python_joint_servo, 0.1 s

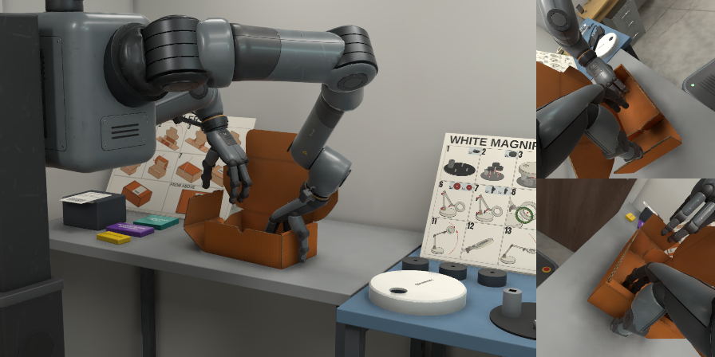R joints 80 51 -107 90 133 -30 -68, 532 -102 19, 2 -2 -100, 0 100 -2, 59, tips 17 10 124, 27 89 124, 6 81 124, -13 40 65. L joints 34 31 -32 105 62 -92 -37, 526 85 136, 3 23 -97, -2 97 23, 76, tips 17 -2 124, 28 -91 125, 6 -97 125, -13 -40 66. Torso joints 750. Base. Camera -765 -1060 494, 77 60 -19, 62 -79 1
right.servo_j([1.396, 0.882, -1.862, 1.576, 2.324, -0.516, -1.191])
right.gripper.move(0.059)
right.move_thumb(0.017, 0.010, 0.124)
right.move_index(0.027, 0.089, 0.124)
right.move_middle(0.006, 0.081, 0.124)
right.move_ring(-0.013, 0.040, 0.065)
left.servo_j([0.597, 0.544, -0.562, 1.838, 1.077, -1.609, -0.646])
left.gripper.move(0.076)
left.move_thumb(0.017, -0.002, 0.124)
left.move_index(0.028, -0.091, 0.125)
left.move_middle(0.006, -0.097, 0.125)
left.move_ring(-0.013, -0.040, 0.066)
torso.move(0.750)
base.move(0.000, 0.000, 0.000)

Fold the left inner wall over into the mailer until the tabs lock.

right.servo_j([1.405, 0.841, -1.906, 1.549, 2.295, -0.496, -1.156])
right.gripper.move(0.057)
right.move_thumb(0.017, 0.011, 0.124)
right.move_index(0.028, 0.085, 0.125)
right.move_middle(0.006, 0.083, 0.125)
left.servo_j([0.545, 0.586, -0.452, 1.868, 1.213, -1.594, -0.795])
left.gripper.move(0.058)
left.move_thumb(0.017, -0.011, 0.124)
left.move_index(0.027, -0.081, 0.125)
left.move_middle(0.006, -0.085, 0.125)
left.move_ring(-0.013, -0.041, 0.066)
torso.move(0.749)
